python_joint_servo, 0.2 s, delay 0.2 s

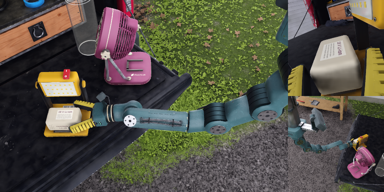R joints -43 18 19 55 35 -10 145, 522 459 80, 65 75 -11, 76 -65 0, 88. Torso joints 326. Base. Camera -96 629 929, 47 -40 -78, -67 -75 -1
arm.servo_j([-0.759, 0.322, 0.328, 0.954, 0.608, -0.176, 2.526])
arm.gripper.move(0.088)
torso.move(0.326)
base.move(0.000, 0.000, 0.000)

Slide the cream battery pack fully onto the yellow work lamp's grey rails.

arm.servo_j([-0.763, 0.272, 0.387, 0.998, 0.579, -0.176, 2.563])
